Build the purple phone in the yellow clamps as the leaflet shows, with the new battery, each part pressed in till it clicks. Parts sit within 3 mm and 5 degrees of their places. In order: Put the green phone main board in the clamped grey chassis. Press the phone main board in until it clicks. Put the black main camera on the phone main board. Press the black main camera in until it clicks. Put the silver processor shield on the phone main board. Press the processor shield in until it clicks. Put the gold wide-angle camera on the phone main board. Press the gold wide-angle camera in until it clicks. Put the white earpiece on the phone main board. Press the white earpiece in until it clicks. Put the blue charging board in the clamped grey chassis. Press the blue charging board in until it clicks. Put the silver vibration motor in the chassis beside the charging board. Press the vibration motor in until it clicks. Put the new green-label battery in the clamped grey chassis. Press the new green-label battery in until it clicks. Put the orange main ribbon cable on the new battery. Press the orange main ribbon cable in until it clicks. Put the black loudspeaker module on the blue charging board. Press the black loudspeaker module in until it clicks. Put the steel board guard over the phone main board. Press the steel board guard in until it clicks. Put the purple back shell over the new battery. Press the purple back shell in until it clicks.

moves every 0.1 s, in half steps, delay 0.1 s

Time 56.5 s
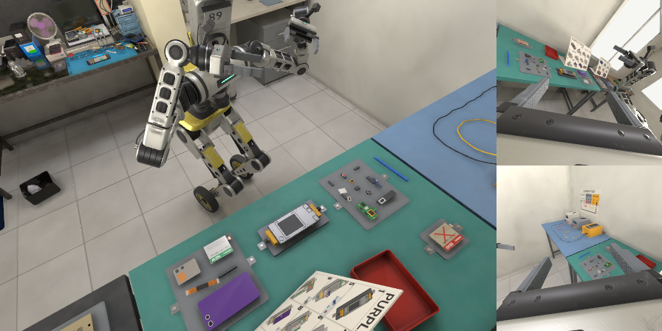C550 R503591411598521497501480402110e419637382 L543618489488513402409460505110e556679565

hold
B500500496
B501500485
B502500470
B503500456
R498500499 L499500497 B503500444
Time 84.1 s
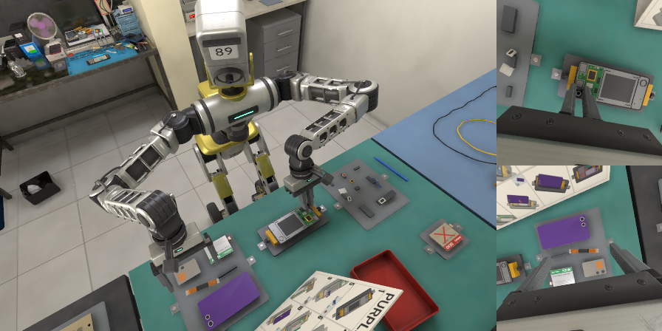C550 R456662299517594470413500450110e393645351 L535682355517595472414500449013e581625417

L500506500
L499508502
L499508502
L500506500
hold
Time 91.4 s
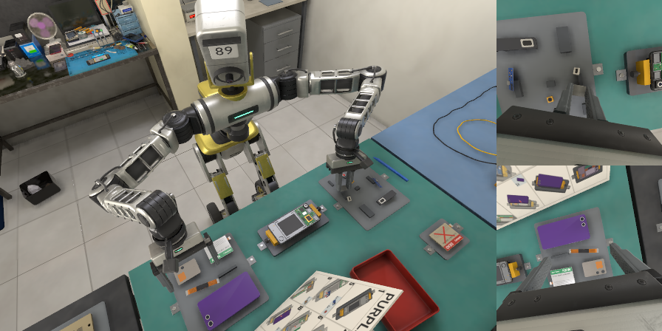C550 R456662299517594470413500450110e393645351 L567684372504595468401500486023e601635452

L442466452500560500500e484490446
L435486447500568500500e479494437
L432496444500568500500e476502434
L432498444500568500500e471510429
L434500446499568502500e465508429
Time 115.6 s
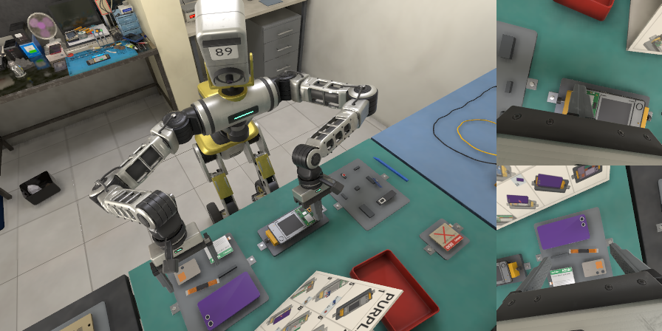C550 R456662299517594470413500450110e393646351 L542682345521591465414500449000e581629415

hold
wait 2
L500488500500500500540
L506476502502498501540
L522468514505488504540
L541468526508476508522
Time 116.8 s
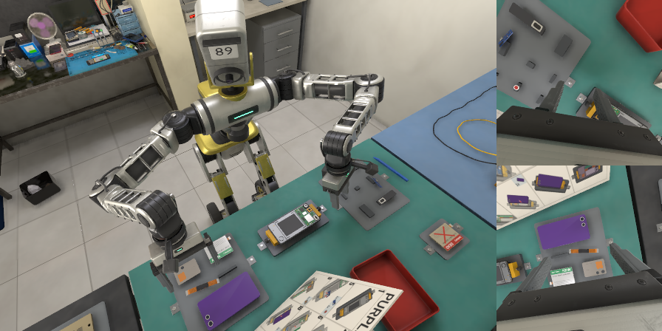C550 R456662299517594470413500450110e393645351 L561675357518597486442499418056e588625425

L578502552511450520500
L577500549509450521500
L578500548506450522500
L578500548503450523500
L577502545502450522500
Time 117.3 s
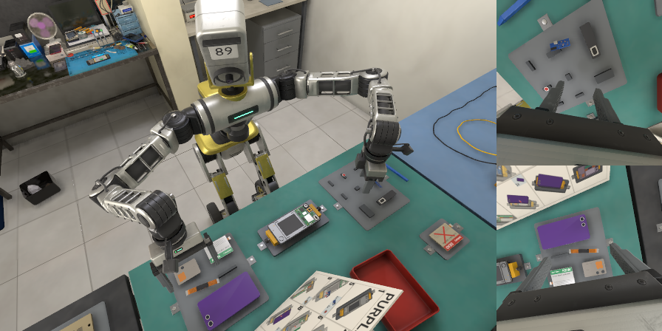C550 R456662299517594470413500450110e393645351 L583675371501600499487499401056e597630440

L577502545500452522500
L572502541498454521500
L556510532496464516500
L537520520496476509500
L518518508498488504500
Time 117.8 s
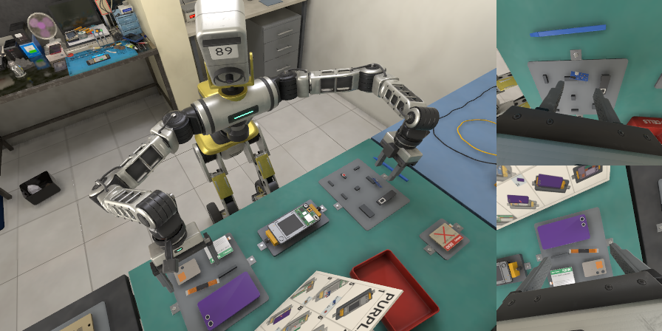C550 R456662299517594470413500450110e393645351 L602677382483598493528498404056e602634455

L506510502
L500506500
hold
hold
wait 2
L496510498503498493500
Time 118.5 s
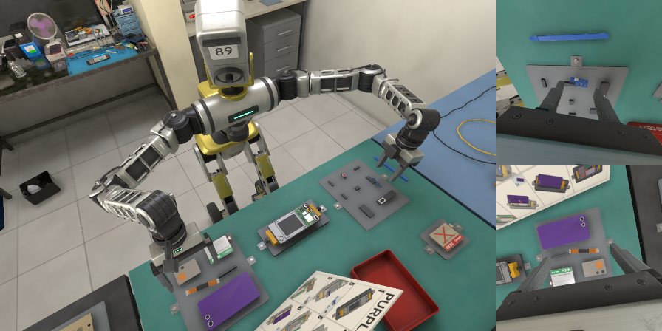C550 R456662299517594470413500450110e393645351 L603679382483598493531498405056e602636457

L494522498506498485500
L493532497504498484500e499498491
L493536497504498486500e499496497
L496534498e500506494
L499528497501500498500e501510498
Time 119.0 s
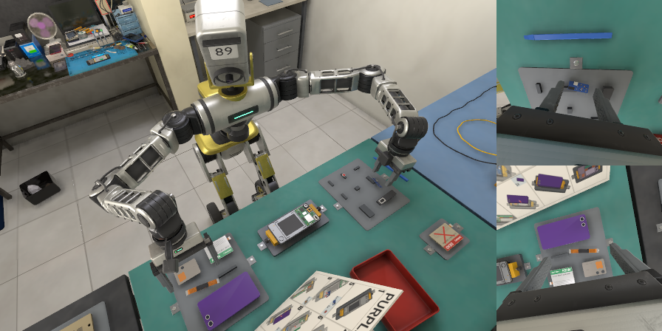C550 R456662299517594470413500450110e393645351 L602685382492600496532498405056e602636456

L500520500
L498512499
hold
hold
hold
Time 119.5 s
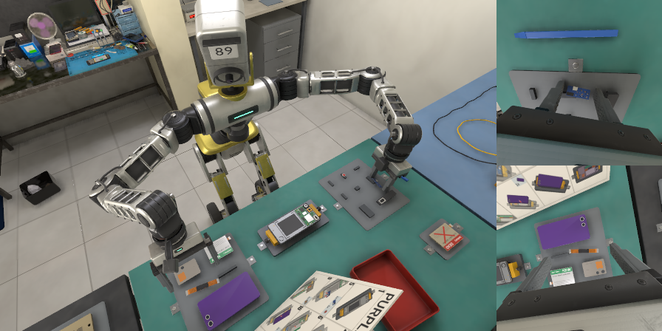C550 R456662299517594470413500450110e393645351 L601691381494600496532498405056e602637455

hold
L502502501
hold
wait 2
L499500502500500500483
hold
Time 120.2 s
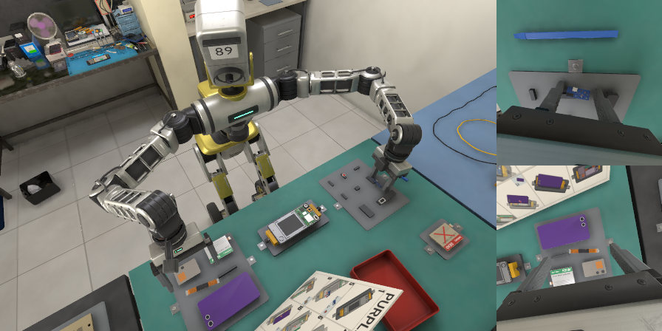C550 R456662299517594470413500450110e393645351 L602691381494600496532498405055e602637455

hold
hold
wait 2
L498488499
L496474498501504498500
L488454493502512496500
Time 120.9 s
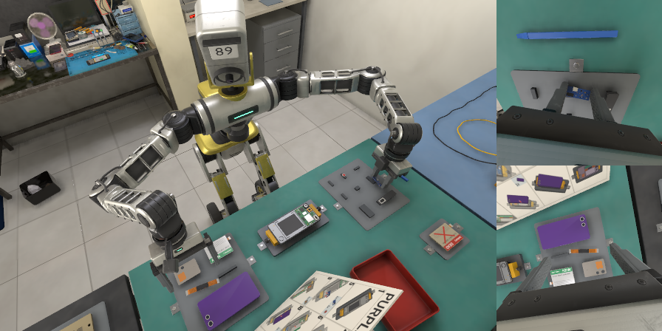C550 R456662299517594470413500450110e393645351 L601689381494600496532498405042e602637456

L475444487502524496500
L456456480500540494500
L442476472501552492500
L438490468502558490500
L438496468500560489500
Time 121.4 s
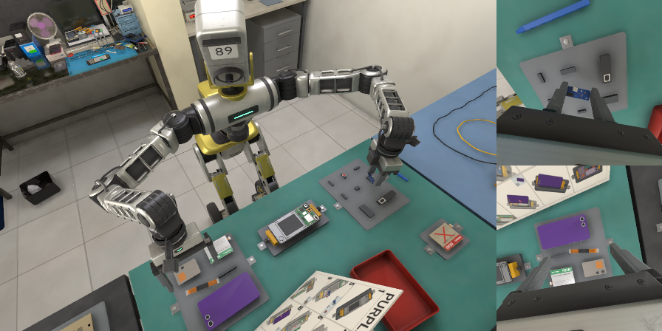C550 R456662299517594470413500450110e393645351 L592679377499600498503498400042e600633449

L438500468498558490500
L438500468495558491500e485488463
L438500468495558491500
L436500467495558491500
L435500464494560493500
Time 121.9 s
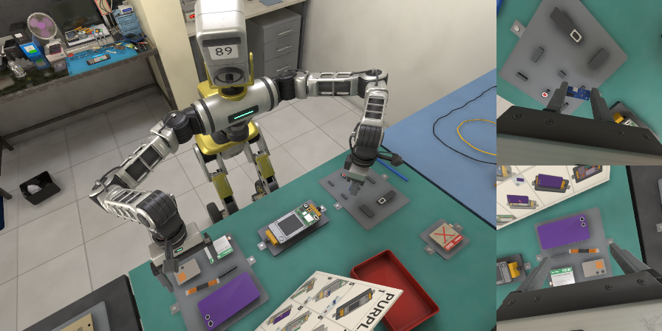C550 R456662299517594470413500450110e393645351 L573679367508599493444499417042e596630438

L435500464492560492500
L434500466490558494500
L434500466491558496500
L435500464491558496500
L435500464491558496500
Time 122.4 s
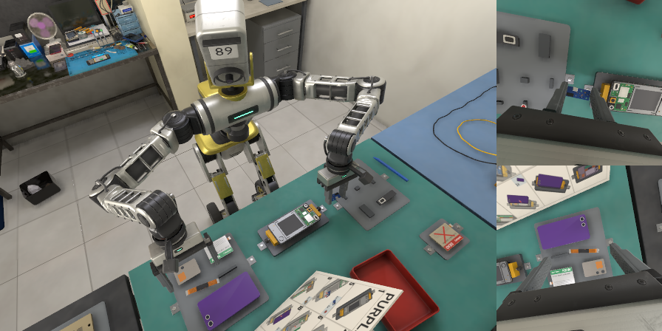C550 R456662299517594470413500450110e393645351 L555679357507598481408499462042e591630429

L432498465490558498500
L432498465489558500500
L431500467488560502500
L431500467488560502500e477506471
L430498466488558502500
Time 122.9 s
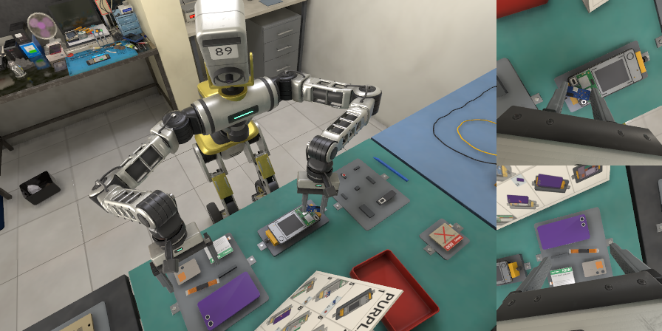C550 R456662299517594470413500450110e393645351 L535678348494596471402499518042e585632420

L429498468490558504500
L430500471491558505500
L430500471491558507500
L430502471491558507500
L435504473491554507500
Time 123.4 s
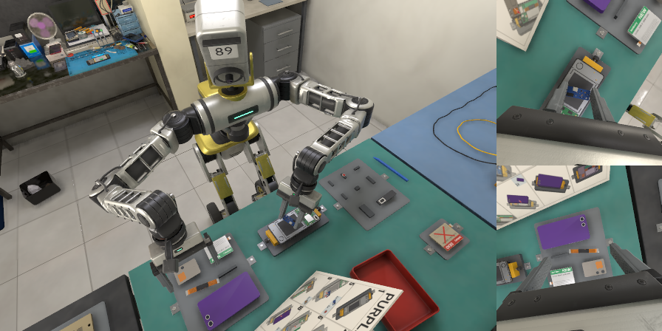C550 R456662299517594470413500450110e393645351 L516678339473592472426499568042e577636411

L452512480493540506500
L470516488497526503500
L487516495499512502500
L496512500
hold
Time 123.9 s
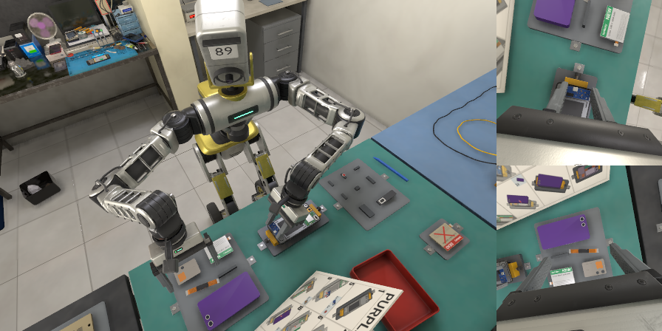C550 R456662299517594470413500450110e393645351 L506682335463590478448499585042e570641405

hold
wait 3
L501500498499500502500
L501502498498502504500
L500504500498500504500
L500504500498500504500
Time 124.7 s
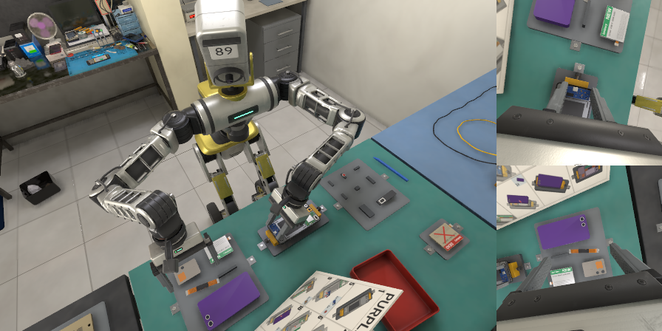C550 R456662299517594470413500450110e393645351 L506682335461589477448499585042e571642405

L500504500
L500504500500500500500
hold
hold
hold
L499500502500500500510
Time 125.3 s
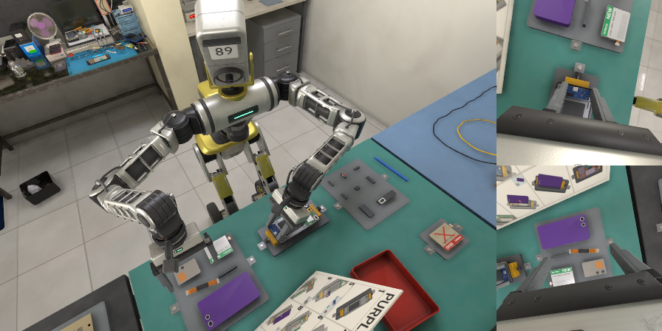C550 R456662299517594470413500450110e393645351 L506683335460589476448499585042e571643406

L499500502500500500506
hold
hold
L500498500
L500492500
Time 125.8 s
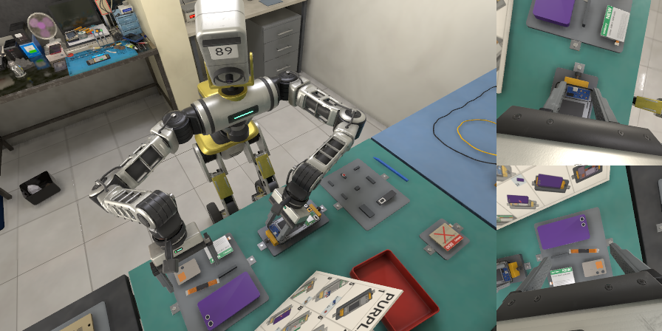C550 R456662299517594470413500450110e393645351 L506683336460589476448499585048e571643406

L500490500
L500494500
hold
hold
L497504497501500498476
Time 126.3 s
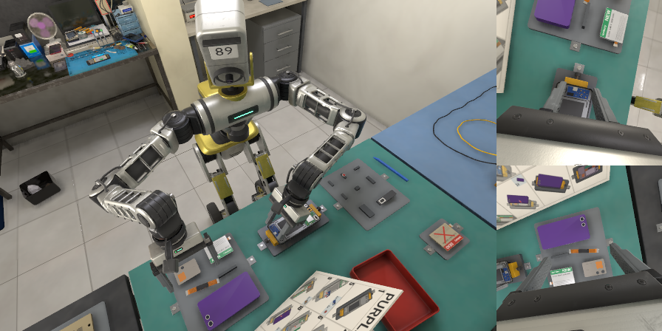C550 R456662299517594470413500450110e393645351 L506682336460589476448499585048e571642406

L493508495500500494500
L494508498
L498506499
L500512500
L500516500
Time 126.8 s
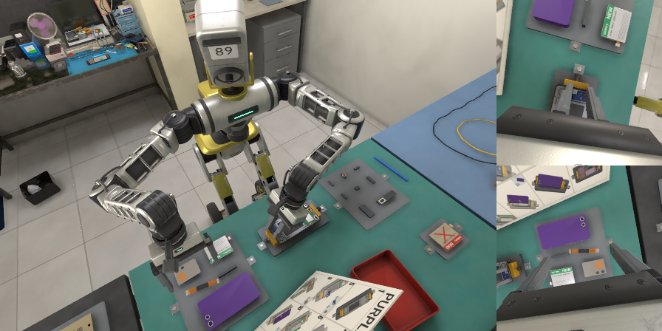C550 R456662299517594470413500450110e393645351 L505683335463590477448501585024e570642404

L500520500
L500524500
hold
L500520500
L500508500
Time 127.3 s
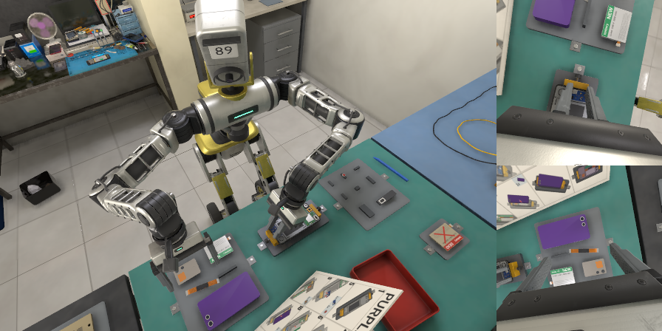C550 R456662299517594470413500450110e393645351 L505684335462589476448501585024e570643405

L500496500
L500494500
L500494500
hold
hold
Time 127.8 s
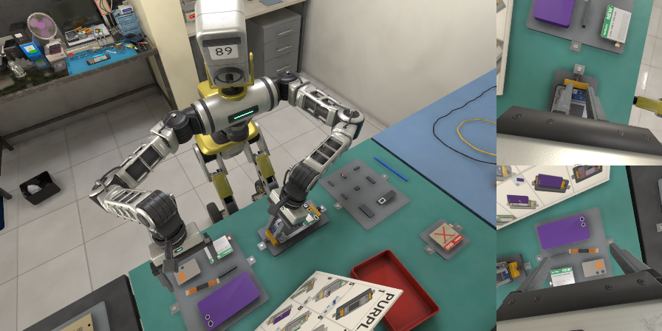C550 R456662299517594470413500450110e393645351 L505683335463590477448500585024e570642404

L500490500
L503478503500498500500
L517466516501492498500
L537462531503484499500
L562474550503474497500
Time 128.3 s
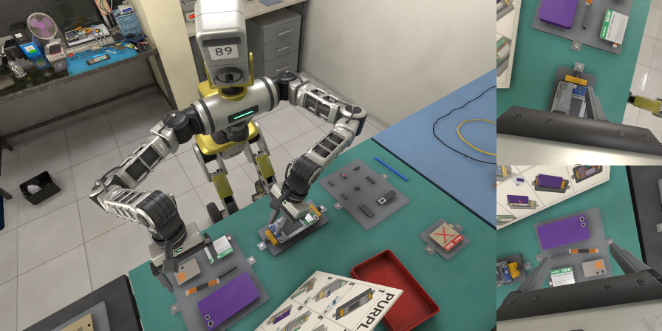C550 R456662299517594470413500450110e393645351 L508677337464590475444501583024e571639406

L582492564504466495500
L589500572503462497500
L590500574503460497500
L591502577506460496500e557486587
L591502577508460497500
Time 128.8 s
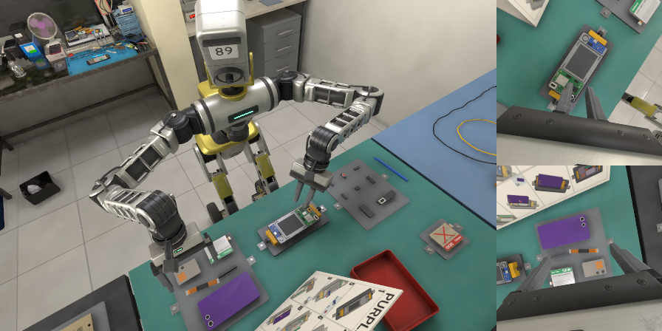C550 R456662299518594470413500450110e393645351 L531675356477592468419501559024e589636424

L591502577508460497500
L593502578508460497500
L593502578507460499500
L591502577507460499500
L588504575507460499500
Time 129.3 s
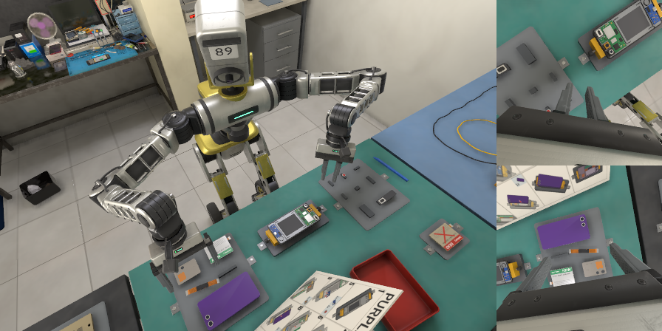C550 R456662299518594470413500450110e393645351 L556675377491594467403500524024e601636451

L581504571507464499500
L561510551505474498500
L537514531503484499500
L516514513
L505510504502498501500e498496504
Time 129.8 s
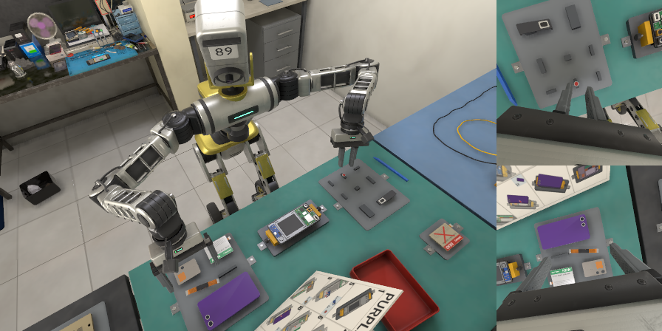C550 R456662299517594470413500450110e393645351 L573677391500595469400500499024e603639471

hold
hold
hold
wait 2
L502512496
L502522494
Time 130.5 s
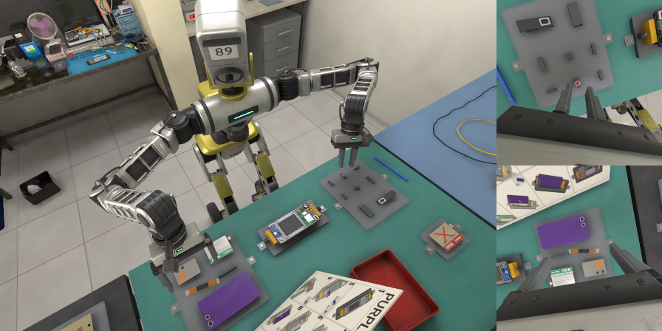C550 R456662299517594470413500450110e393645351 L573678391500595470400500499024e603638472

L501532492
L502536490
L502534490
L501528492
L500518494
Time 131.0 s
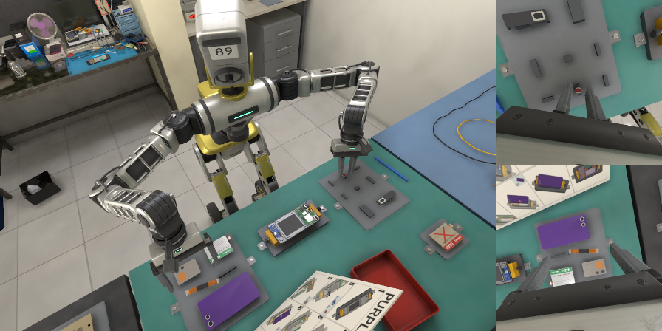C550 R456662299517594470413500450110e393645351 L573687389500595470400500499024e603641471

L500510496
hold
hold
hold
L500500500499500497484
hold
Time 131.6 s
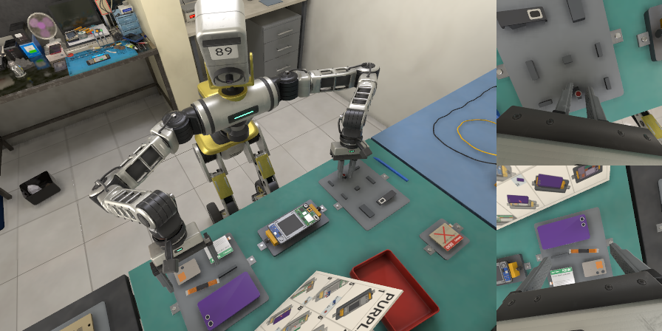C550 R456662299517594470413500450110e393645351 L573689388500595470400500499024e603641470

L500500500500500500500
hold
hold
hold
L500490500
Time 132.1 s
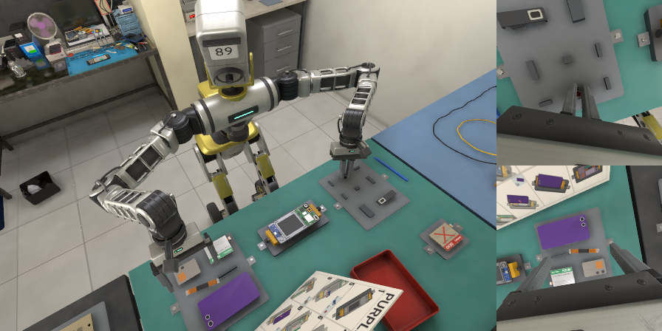C550 R456662299517594470413500450110e393645351 L573689388501595470400500499011e603641470

L496476498
L485458485
L469448470
L448458448e494472422
L429478431e486472399
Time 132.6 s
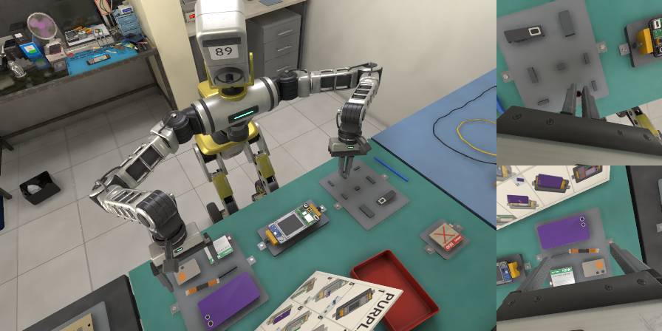C550 R456662299517594470413500450110e393645351 L568680383501595470400500499011e603639464

L420492421e474478385
L417498418e463482385
L415502417
L417500418
L416500420
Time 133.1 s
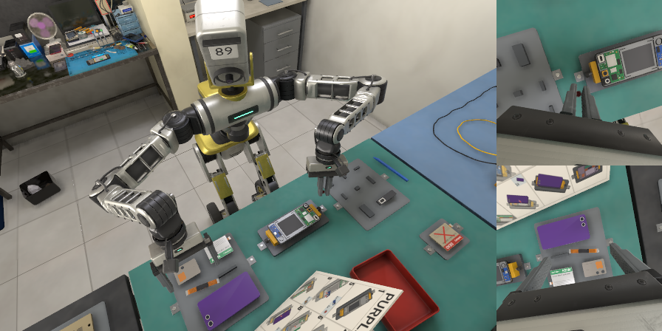C550 R456662299517594470413500450110e393645351 L546678361501596470400501499011e595633434

L416500420
L417500418
L419502419
L420504421
L427506426
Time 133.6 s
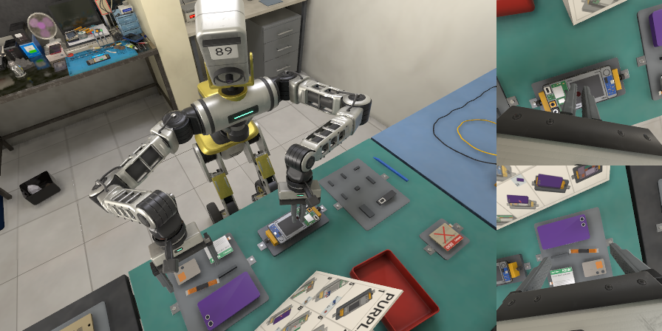C550 R456662299517594470413500450110e393645351 L522678339501596471400501499011e574631409

L447514445
L468520467
L487516484
L499508493
L503504499
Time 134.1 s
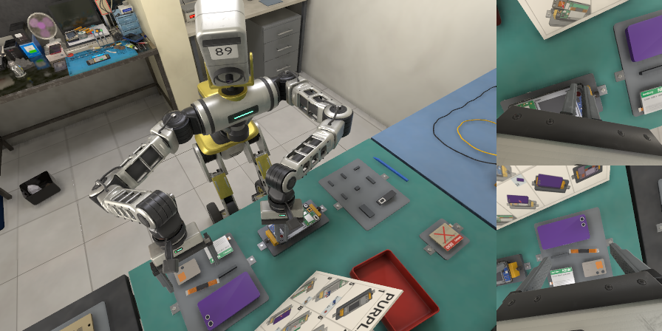C550 R456662299517594470413500450110e393645351 L512682328501595470400501499011e558633399

L502502501
hold
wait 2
L500502500
L500504500
L501506498
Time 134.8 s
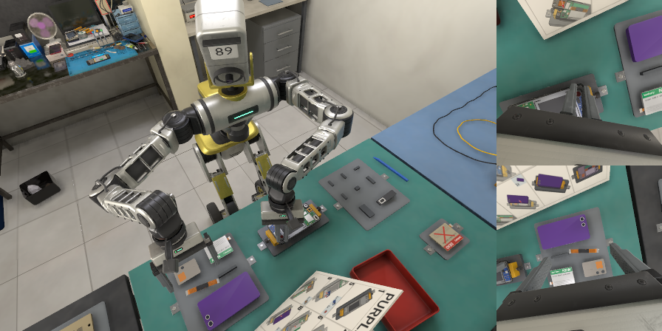C550 R456662299517594470413500450110e393645351 L512682328501595470400500499011e559634399

L501506498
L498506499
L498506499
L500504500
hold
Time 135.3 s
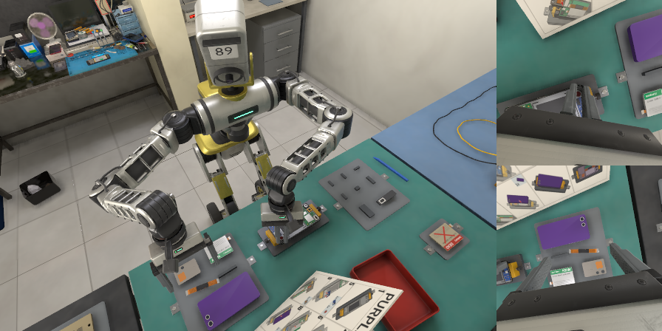C550 R456662299517594470413500450110e393645351 L512684328501595470400500499011e559635399

hold
L500502500502500501507
hold
L500500500500500500500
hold
L500498500
L500492500
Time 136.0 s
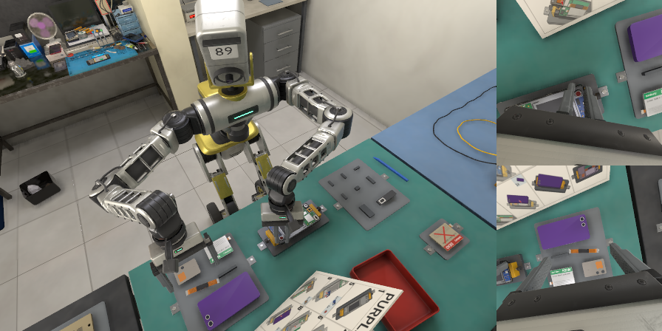C550 R456662299517594470413500450110e393645351 L512684328500595470400500499018e559635399

L500488500
hold
hold
hold
L500502500500500500482
L501502498
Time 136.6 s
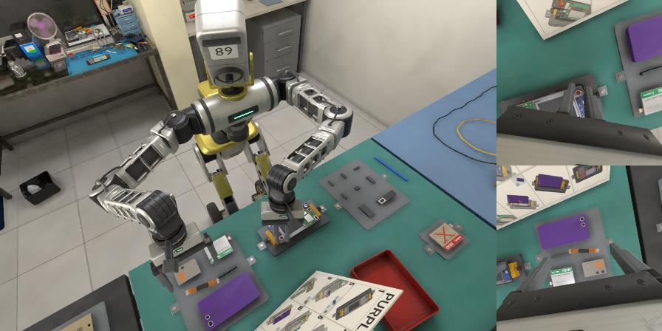C550 R456662299517594470413500450110e393645351 L512682328500595470400500499018e558634399

L501504498
L500506500
L500510500
L500514500
L500518500
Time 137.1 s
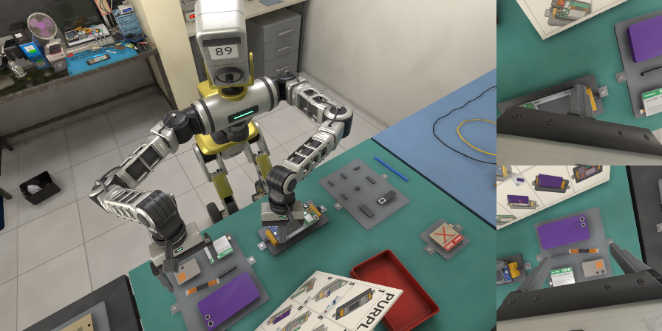C550 R456662299517594470413500450110e393645351 L512683328500595470400500499000e558634399

L500520500
L500520500
L500518500
L500508500
L500496500
L500494500
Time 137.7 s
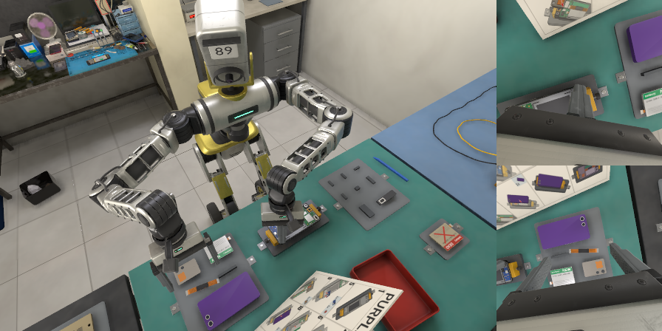C550 R456662299517594470413500450110e393645351 L512683328500595470400500499000e559635399

hold
hold
hold
R502500510500500500477 L500488500500500500540
R507502525 L506478502500500500540
